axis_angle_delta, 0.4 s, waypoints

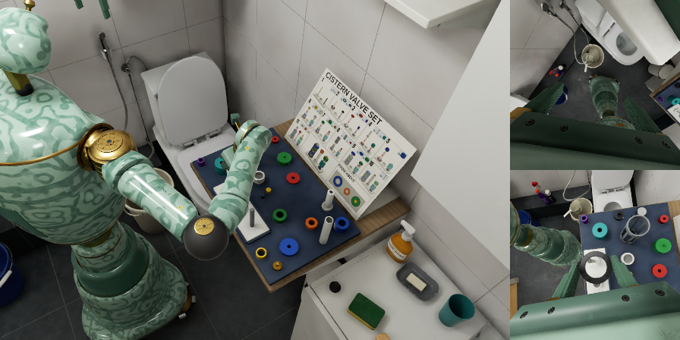R 299 -405 197, 19 43 -88, 92 -39 1, 57. L 478 246 392, 0 0 -100, 0 -100 0, 110. Base. Camera -319 -826 1115, 53 30 -79, 50 -87 1

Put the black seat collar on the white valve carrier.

right position: -0.7 1.7 -0.9; rotation: 0.14 0.09 0.99 3.0; gripper: 5.2
left position: 0.0 0.0 0.0
base: 0.0 0.0 0.0
